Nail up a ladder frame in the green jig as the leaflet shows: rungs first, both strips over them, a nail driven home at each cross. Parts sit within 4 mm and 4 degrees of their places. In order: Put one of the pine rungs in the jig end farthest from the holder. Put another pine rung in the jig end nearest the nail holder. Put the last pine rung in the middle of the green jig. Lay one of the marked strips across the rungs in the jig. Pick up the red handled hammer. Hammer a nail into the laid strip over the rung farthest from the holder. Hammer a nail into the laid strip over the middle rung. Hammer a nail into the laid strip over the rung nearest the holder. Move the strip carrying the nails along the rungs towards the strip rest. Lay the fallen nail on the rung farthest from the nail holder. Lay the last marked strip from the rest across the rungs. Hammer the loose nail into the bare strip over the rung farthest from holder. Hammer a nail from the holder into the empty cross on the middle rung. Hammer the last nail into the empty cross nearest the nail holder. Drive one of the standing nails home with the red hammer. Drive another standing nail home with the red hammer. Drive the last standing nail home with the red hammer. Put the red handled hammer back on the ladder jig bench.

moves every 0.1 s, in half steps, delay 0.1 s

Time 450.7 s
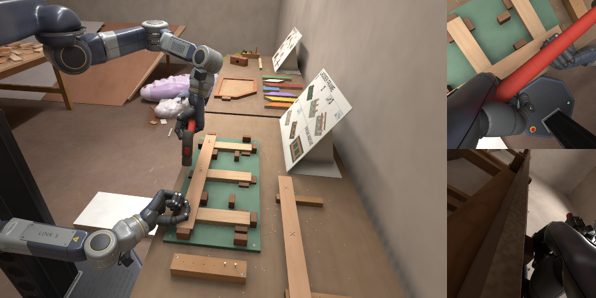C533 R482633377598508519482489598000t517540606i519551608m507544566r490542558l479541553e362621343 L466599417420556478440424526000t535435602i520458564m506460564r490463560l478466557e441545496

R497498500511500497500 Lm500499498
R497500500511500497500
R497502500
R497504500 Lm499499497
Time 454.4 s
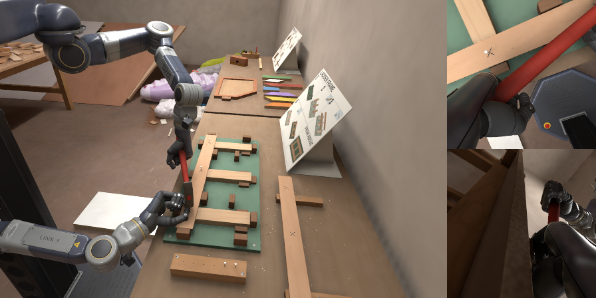C533 R482633377598505520481483597000t516540606i519551608m507544566r490542558l479541553e363621343 L457628419426565481435424493000t535435602i521459563m505460564r490463560l478466557e444547493

L548338493446528507500e482492516
L517430497i499499497
Lm500499498l500493490
hold
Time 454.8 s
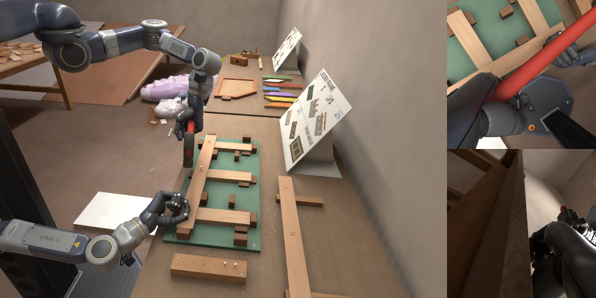C533 R482633377598505520481483597000t516540606i520551608m507544566r490542559l479541553e363620343 L465600418419554476441423524000t535435602i521458564m506460564r490463560l478466557e440544497

hold
Li500499497
hold
Rt502502499i500497498l500499501
Rm500499501r500499501 Lm499499498
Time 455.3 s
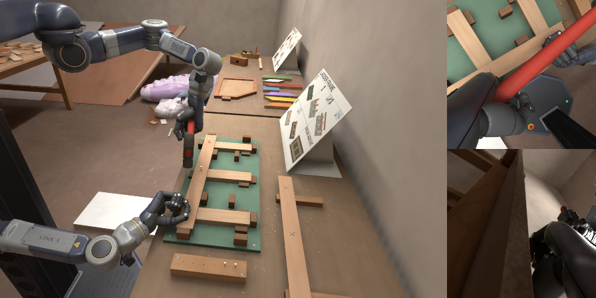C533 R482633377598505520481483597000t516540606i520551608m507544566r490542559l479541553e363620343 L465600418419554477442422524000t535435602i520458564m506460564r490463560l478466557e440544497

Rm500499502l500499502 Li501499497r499493493
Ri500498498r500499502
Rm500500502
Rl501500501 Lr499493492
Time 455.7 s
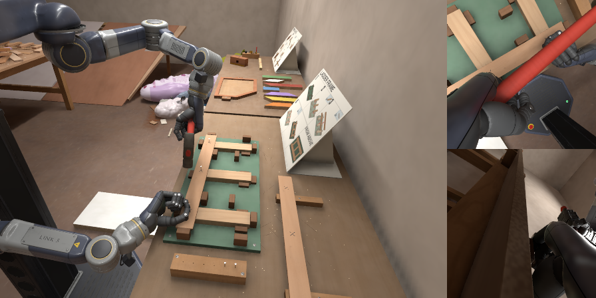C533 R482633377598505520481483597000t516540606i519551608m507543568r490541561l478540555e363620343 L465600418419554477442422524000t535435602i521458564m505460564r490463560l478466557e440544497

Rm500500502r500500501 Lm500499498
Rt502501500i500498499l500500501
Rr500500501
Li500499496
R499500499t503502499
